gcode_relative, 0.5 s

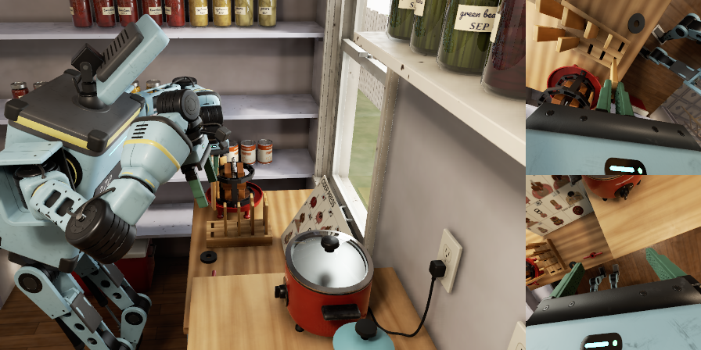R 443 -234 490, 26 0 -97, 0 -100 0, 110. L 358 273 276, -1 -2 -100, -91 -41 2, 9. Base. Camera 638 -1146 1004, -6 89 -46, 100 8 1

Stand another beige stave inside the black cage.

T2 G91 G1 X2.6 Y73.2 Z42.9 A-0.4 B0.4 C19.5 S0.0
